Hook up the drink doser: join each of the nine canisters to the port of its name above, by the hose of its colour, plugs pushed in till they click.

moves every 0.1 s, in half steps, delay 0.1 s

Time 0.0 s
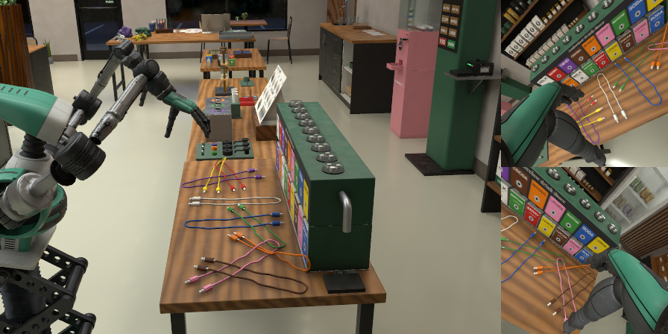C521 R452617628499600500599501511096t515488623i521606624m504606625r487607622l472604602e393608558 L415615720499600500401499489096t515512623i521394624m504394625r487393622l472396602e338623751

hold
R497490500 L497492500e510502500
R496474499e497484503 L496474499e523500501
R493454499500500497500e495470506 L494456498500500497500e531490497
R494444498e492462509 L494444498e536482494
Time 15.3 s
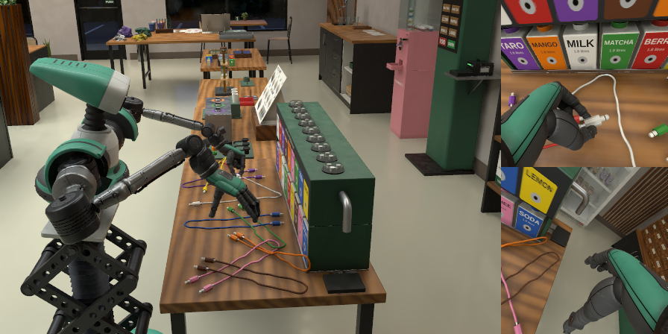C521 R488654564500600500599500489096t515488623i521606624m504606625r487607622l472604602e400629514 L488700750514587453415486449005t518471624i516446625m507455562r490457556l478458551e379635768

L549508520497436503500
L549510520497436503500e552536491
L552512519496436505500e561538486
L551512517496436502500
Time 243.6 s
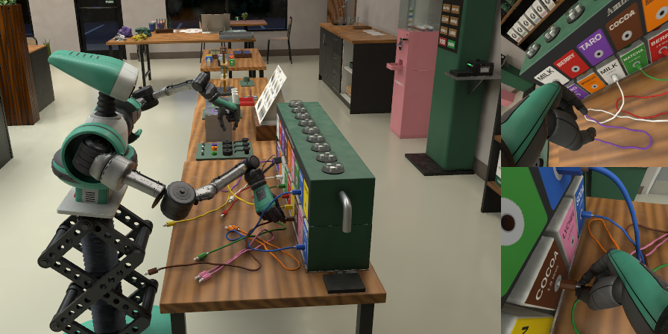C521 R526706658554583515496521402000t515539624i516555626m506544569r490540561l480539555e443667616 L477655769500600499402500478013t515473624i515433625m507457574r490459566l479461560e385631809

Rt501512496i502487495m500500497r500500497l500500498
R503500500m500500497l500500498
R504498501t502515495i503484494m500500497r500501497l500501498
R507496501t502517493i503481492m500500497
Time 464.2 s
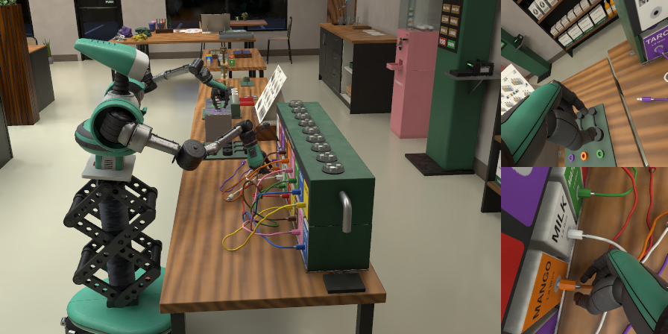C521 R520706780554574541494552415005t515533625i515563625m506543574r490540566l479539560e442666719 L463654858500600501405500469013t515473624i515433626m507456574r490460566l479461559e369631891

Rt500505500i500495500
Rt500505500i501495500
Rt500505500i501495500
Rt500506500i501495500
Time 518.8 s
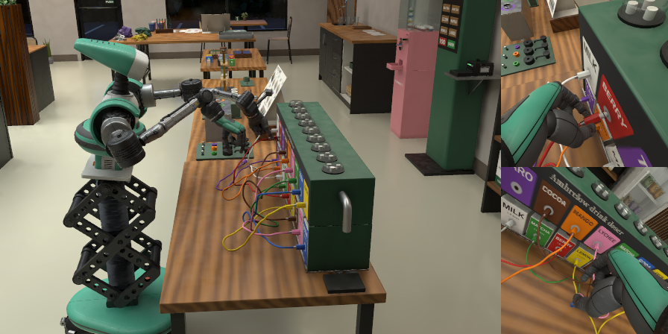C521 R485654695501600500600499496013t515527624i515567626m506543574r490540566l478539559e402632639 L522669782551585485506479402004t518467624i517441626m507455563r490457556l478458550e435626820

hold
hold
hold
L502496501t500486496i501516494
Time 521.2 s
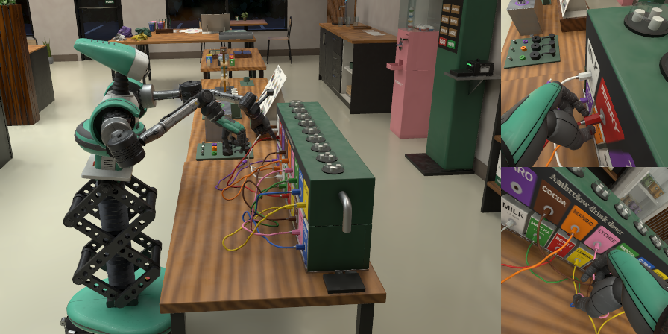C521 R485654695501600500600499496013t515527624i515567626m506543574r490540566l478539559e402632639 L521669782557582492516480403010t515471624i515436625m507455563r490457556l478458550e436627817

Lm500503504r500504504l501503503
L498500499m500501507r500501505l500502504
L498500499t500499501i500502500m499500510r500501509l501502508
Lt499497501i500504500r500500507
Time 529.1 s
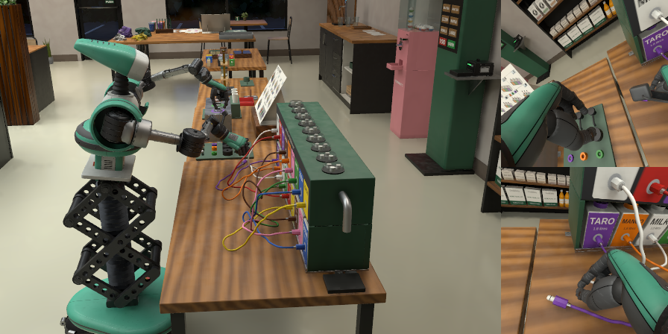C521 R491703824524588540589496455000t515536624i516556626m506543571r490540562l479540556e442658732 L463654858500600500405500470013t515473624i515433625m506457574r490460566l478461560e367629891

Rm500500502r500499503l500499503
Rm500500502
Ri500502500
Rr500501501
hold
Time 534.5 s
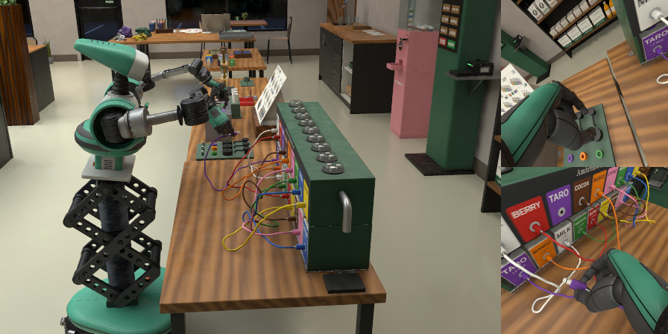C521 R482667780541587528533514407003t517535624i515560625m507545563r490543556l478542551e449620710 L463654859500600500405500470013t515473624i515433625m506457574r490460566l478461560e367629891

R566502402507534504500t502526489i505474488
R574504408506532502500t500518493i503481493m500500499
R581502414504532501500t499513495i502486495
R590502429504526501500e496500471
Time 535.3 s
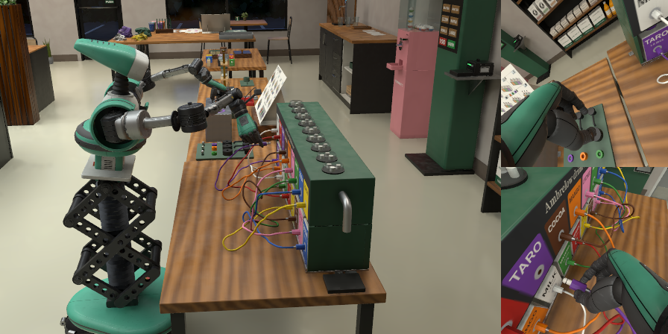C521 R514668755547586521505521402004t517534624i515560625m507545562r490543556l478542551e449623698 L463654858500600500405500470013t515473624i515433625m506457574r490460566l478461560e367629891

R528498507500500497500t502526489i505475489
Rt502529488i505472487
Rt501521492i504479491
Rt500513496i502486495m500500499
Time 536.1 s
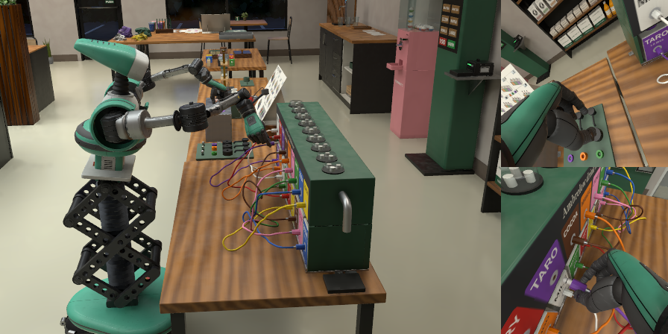C521 R519669756548585521505521402004t517534625i515560625m507545562r490543556l478542551e449624701 L463654858500600500405500470013t515473624i515433625m506457574r490460566l478461560e367629891

R518508500
R517504501
R514502502
R512500502
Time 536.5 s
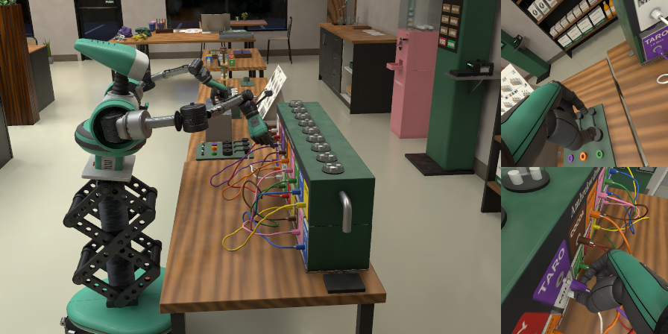C521 R522670757548586521505521402004t516534625i515560625m507545562r490543556l478542551e450625703 L463654858500600500405500470013t515473624i515433625m506457574r490460566l478461560e367629891

R510498500
R507498501
R506498499
hold
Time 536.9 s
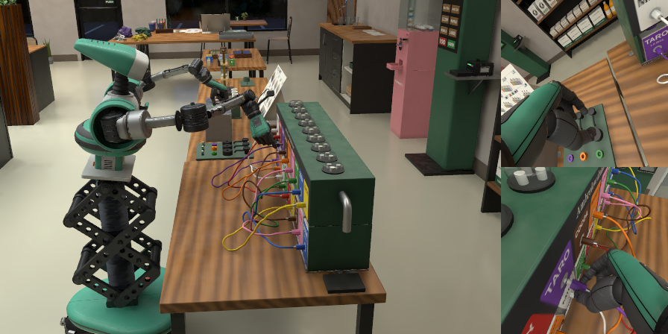C521 R524670757548586521505521402004t516534624i515561625m507545562r490543556l478542551e450625704 L463654858500600500405500470013t515473624i515433625m506457574r490460566l478461560e367629891

hold
R500496497498496499500
R501494496498492499500t502516495i503485495m500500501
R505492497
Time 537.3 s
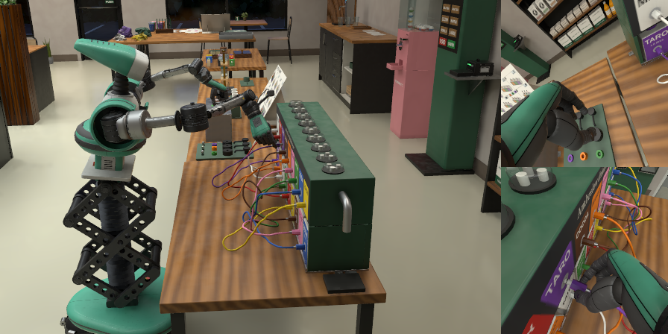C521 R523670756547585521508520402004t516534624i516561625m507545562r490543556l478542551e450625703 L463654858500600500405500470013t515473624i515433625m506457574r490460566l478461560e367629891

R510492498501496498500i503484494
R511494499501502498500t502519493i503480492
R513494500502508501500t503522491i503477490
R513498503500512503500t505526489i505474488
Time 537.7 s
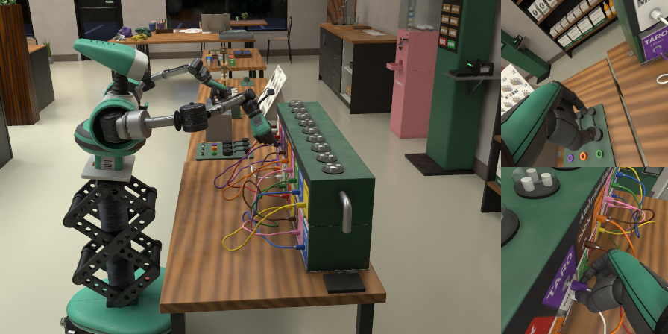C521 R525668756547586521506521402003t513536624i515561625m507545563r490543556l478542551e450624704 L463654858500600500405500470013t515473624i515433625m506457574r490460566l478461560e367629891

R515500504500512503500t507528487i506471486e500494531
R515502504500508500500t508531486i507468484
Rt508532485i507467483
hold
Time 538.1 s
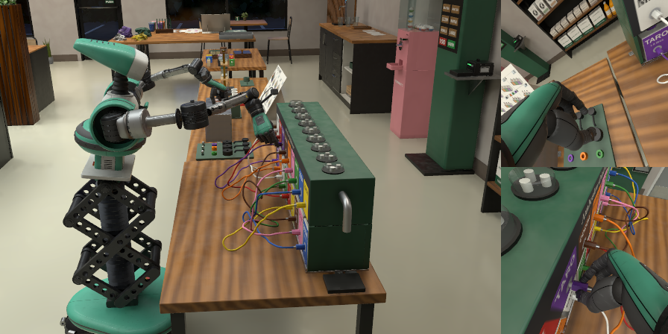C521 R526668756547586518501520402002t513536624i515561625m507545563r490543556l478542551e450624708 L463654858500600500405500470013t515473624i515433625m506457574r490460566l478461560e367629891

hold
hold
R503500500t507525490i505474489
R498500499t502509497i501491497
R498500499498504496500t500499500i500501500
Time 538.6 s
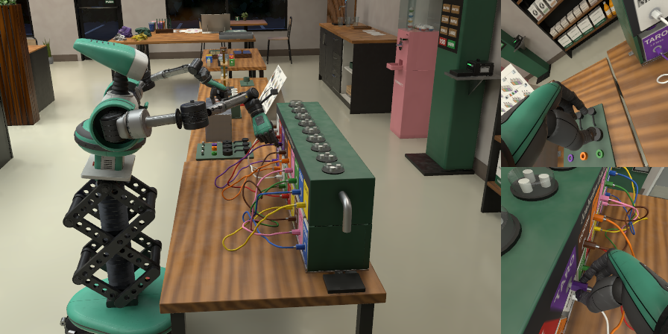C521 R526668756548586519502520402003t514536624i515561625m507545563r490543556l478542551e450624707 L463654858500600500405500470013t515473624i515433625m506457574r490460566l478461560e367629891

R500502500499508492500i500501500
R494502501500512490500t500499500i500502500
R488504498500510490500t500498500i500502500
R476506498499506494500t501497500i500502500
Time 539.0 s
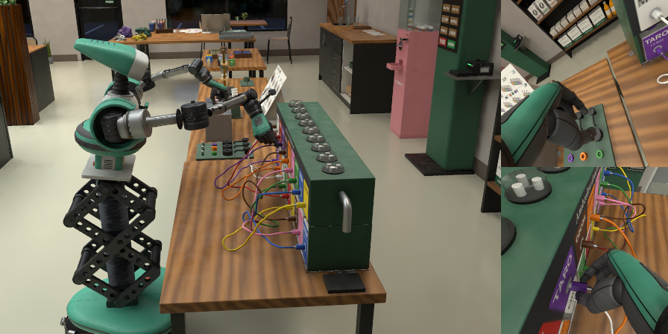C521 R525669756555582515496520402008t513533624i515564626m507545563r490543556l478542551e450624707 L463654859500600500405500470013t515473624i515433625m506457574r490460566l478461560e367629891

R468508497
R476504498i500499500
Rt501498500i500499500m500499505r500499504l500498504
R497500500m500497505l500499503
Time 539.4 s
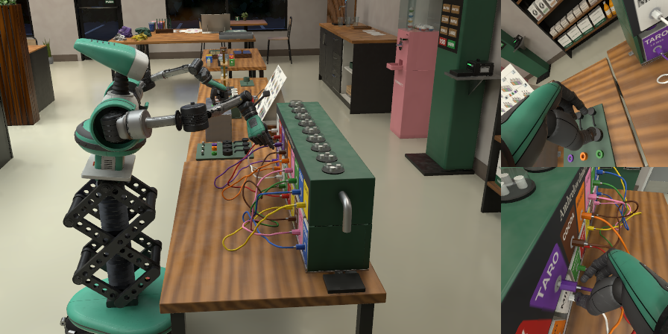C521 R521670756555582514496520402009t514530624i515565626m507544565r490542557l478541552e450625704 L463654858500600500405500470013t515473624i515433625m506457574r490460566l478461560e367629891

Rt501503500i500497500m499499511r500498510l501497508
Rt500505500i500494500
Rl501499505
Rt500504500i501494500
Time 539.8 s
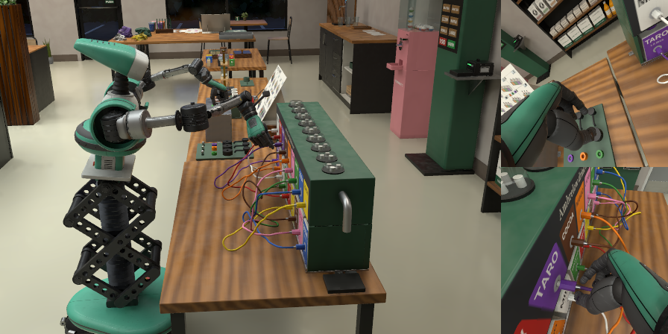C521 R520670756555582514496520402003t515534624i515560626m506544574r490540566l479539559e450625704 L463654858500600500405500470013t515473624i515433625m506457574r490460566l478461560e367629891

Rt500504500i501494500
Rt500504500i501494500
Rt500502500i500494499
Rt501509497i501489496m500500499r500500499l500500499
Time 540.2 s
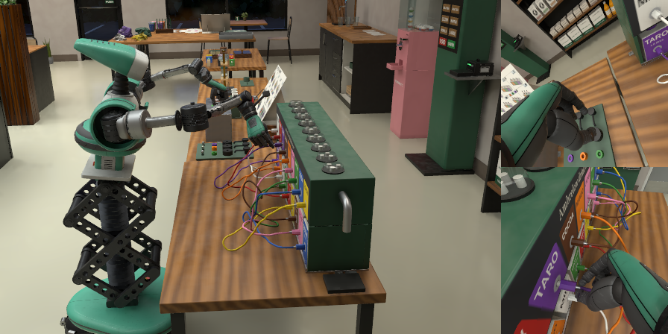C521 R520670756555582514496520402000t515536625i516556626m506544574r490541566l479539560e450625704 L463654858500600500405500470013t515473624i515433625m506457574r490460566l478461560e367629891

Rt502518493i503481492m500500497r500500497l500500497
Rt503525490i505475488
Rt503525490m500500497r500500497l501501497
Ri505474488m500500497r500500497l501501498
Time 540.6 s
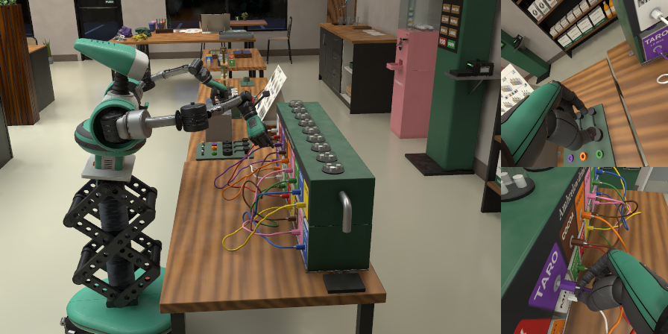C521 R520670756555583514496520402000t515537624i516555626m506544571r490540563l479539557e450625704 L463654858500600500405500470013t515473624i515433625m506457574r490460566l478461560e367629891

Rt503525490m500500497l501501498
R503498500t503525489m500500497r500500497l500500498
Rt503526489i505473487m500500497l500500498
R504500501m500500497r500500497l500500498
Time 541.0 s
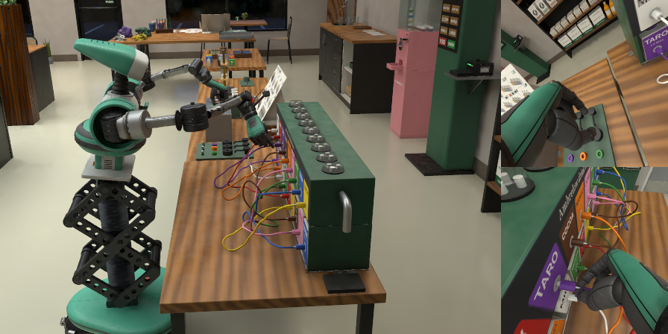C521 R520670756555583514496520402000t515537624i516555626m506544568r490540560l479540554e450625704 L463654858500600500405500470013t515473624i515433625m506457574r490460566l478461560e367629891

R506500502m500500497l500501498
R509498502m500500497r500501498l500501498
R513494503
R519494505m500501498r500501498l500501499
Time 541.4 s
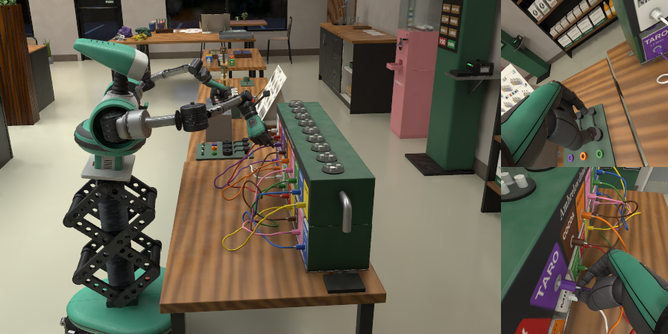C521 R521669756554583514496520402000t515538624i516555626m506544564r490541558l478541552e450625705 L463654858500600500405500470013t515473624i515433625m506457574r490460566l478461560e367629891

R524494509
R526496509
R528498507r499502499
R529502506
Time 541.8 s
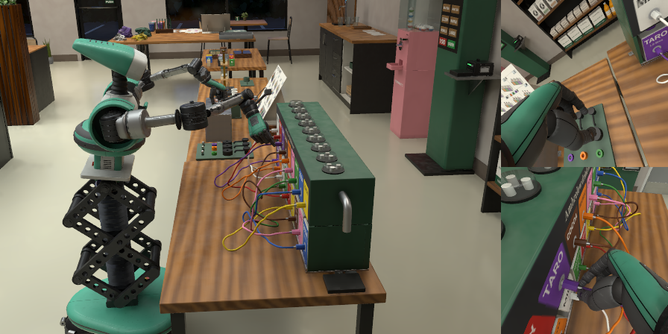C521 R522668757554583514495519402000t511539624i516556626m506545563r490542556l478542551e450625708 L462654858501600500405501470013t515473624i515433625m506457574r490460566l478461560e367629891

R530506504
R529508503
R528506500
R522502502
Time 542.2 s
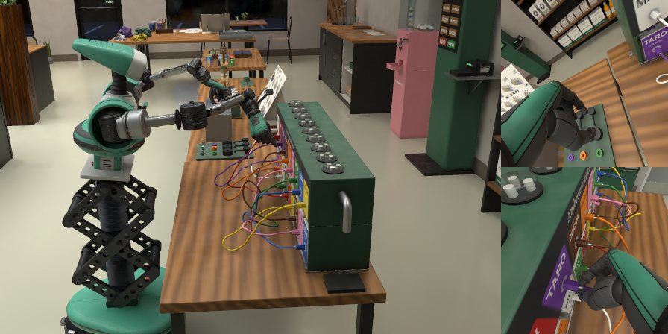C521 R523669757554583514495519402000t511540624i516557627m506545563r490543556l478542551e450625709 L462654858501600500405501470013t515473624i515433625m506457574r490460566l478461560e367629891

R522498502
R521498507
R521498509
R521500509
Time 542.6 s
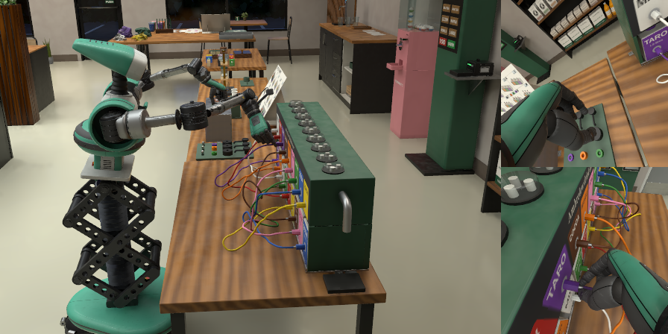C521 R523668757554583513495519402000t510540623i516557627m506545563r490543556l478542551e450625709 L462654858500600500405500470013t515473624i515433625m506457574r490460566l478461560e367629891

R521502507
hold
hold
R507500504501500498500t507520492i505473488r500500501
R496500499500500500500t506507497i503487494m500500502r500499502l500500502e499490489
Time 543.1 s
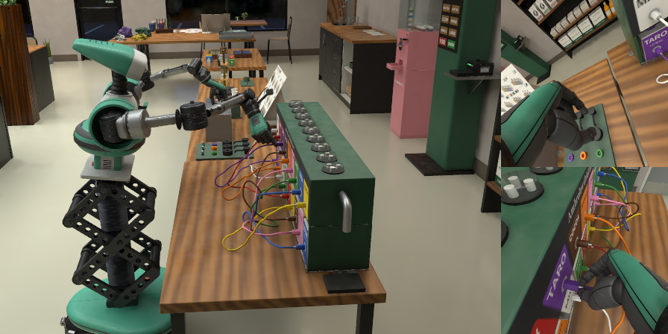C521 R523668757554583513494520402000t511540623i516557627m506545563r490543556l478542551e450625709 L462654858501600500405500470013t515473624i515433625m506457574r490460566l478461560e367629891

R494498501t505492500i500503498m500499506r500498505l501497505
R494494501t504487501i499510499m500499506r500498509l501498504
R493484499t503486501i498511499m500499505l500499503
R491476495t501491501m500500502l500500502
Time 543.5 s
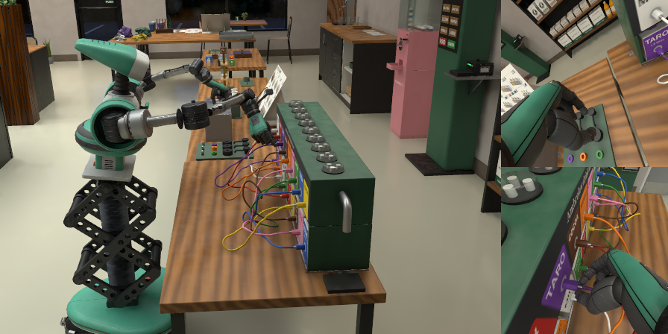C521 R522667757554583513495519402010t515530624i516564625m506544569r490541564l478540556e450623707 L463654859500600500405500470013t515473624i515433625m506457574r490460566l478461560e367629891

R491470492t500497500i499503500m500500502r500500502
R488464493m500500502l500500502
R479458493i500499500m500500502
R470454496m500500502l500500502
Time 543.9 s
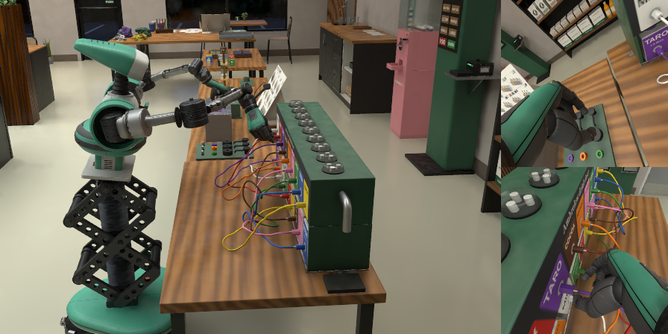C521 R520660755554583514495519402015t515526624i515568625m506544571r490541566l478540558e449620704 L463654858500600500405500470013t515473624i515433625m506457574r490460566l478461560e367629891

R453448497m500500502l501500501
R446450497i500499500m500500502e491466477
R460466498l501500501e487454484
R483486499m500500501e483444499
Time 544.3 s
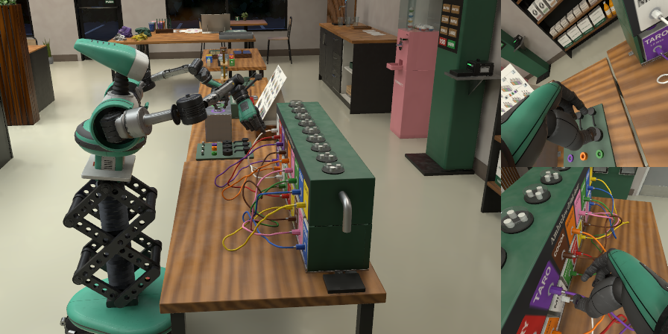C521 R511651755554583514495519402014t515526624i515567625m506544574r490541566l479540559e447614700 L463654858500600500405500470013t515473624i515433625m506457574r490460566l478461560e367629891

Rl500499501e479438506
Re477438512
Re474440515
Re472440521
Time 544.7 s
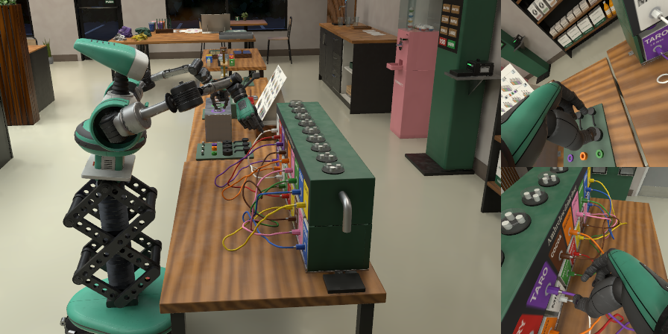C521 R510651755554583513494519402014t515526624i515567625m506544574r490541566l478539560e443602702 L463654858500600500405500470013t515473624i515433625m506457574r490460566l478461560e367629891

Re470442524
R484490500t500494500i500506500e465442520
R454472499500498500500t500488500i500511500e434410526
R429458495t500484500i500516500e404388532
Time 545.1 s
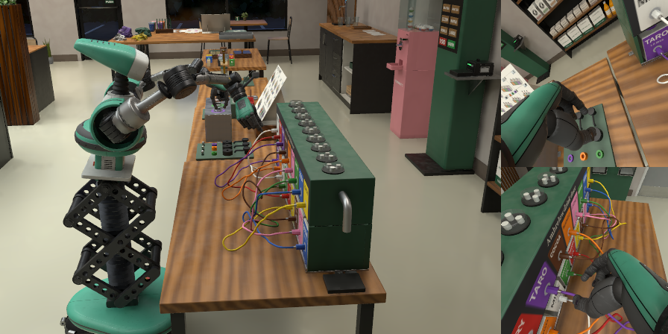C521 R507649755554583514495519402021t515522624i515572625m506544574r490541566l478539560e434588707 L463655858500600500405500470013t515473624i515433625m506457574r490460566l478461560e367629891

R417456494e392396533
R420464493e406424526
R430478494t500497500e421448520
R450488495e440466516
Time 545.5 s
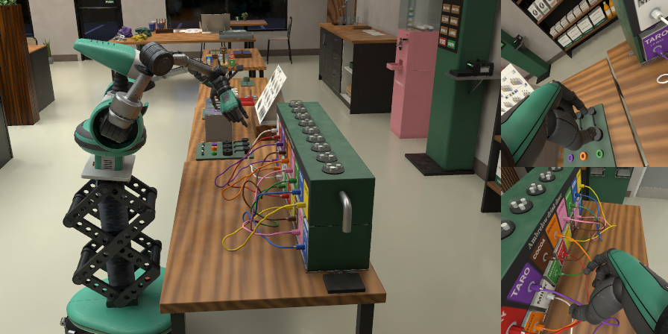C521 R491642754555583514495520402039t515510624i515584625m506544574r490541566l478539560e414571712 L463654859500600500405500470013t515473624i515433625m506457574r490460566l478461560e367629891

R474496497499500502500e470484511
hold
hold
hold
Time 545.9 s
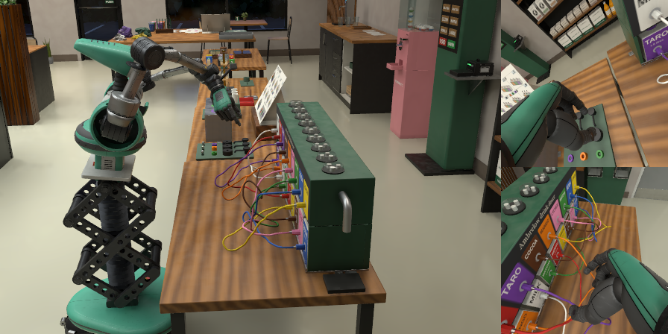C521 R488642753554583513495519402040t515509624i515584625m506544574r490541566l478539560e410568714 L463654858500600500405500470013t515473624i515433625m506457574r490460566l478461560e367629891

hold
hold
hold
hold
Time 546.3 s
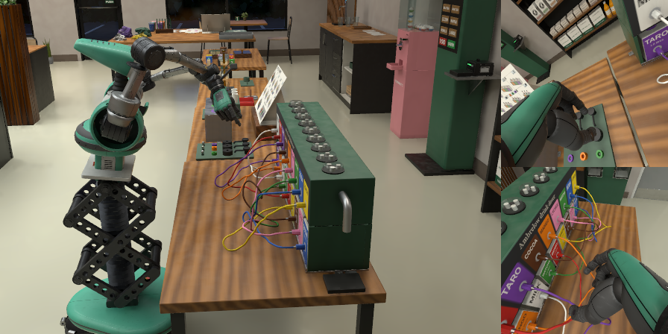C521 R488641753554583513495519402040t515509624i515584625m506544574r490541566l478539560e411568714 L463654858500600500405500470013t515473624i515433625m506457574r490460566l478461560e367629891

hold
hold
hold
hold
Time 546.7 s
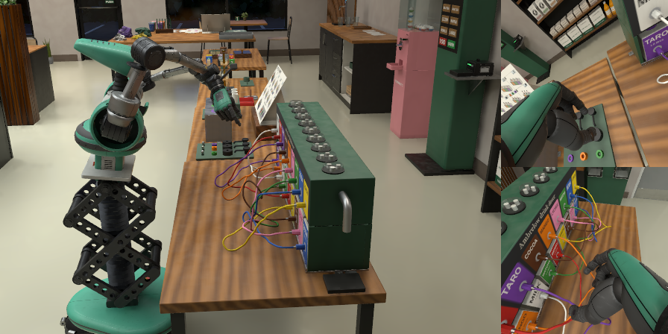C521 R488641753554583513495519402040t515509624i515584625m506544574r490541566l478539560e411568714 L463654858500600500405500470013t515473624i515433625m506457574r490460566l478461560e367629891

done
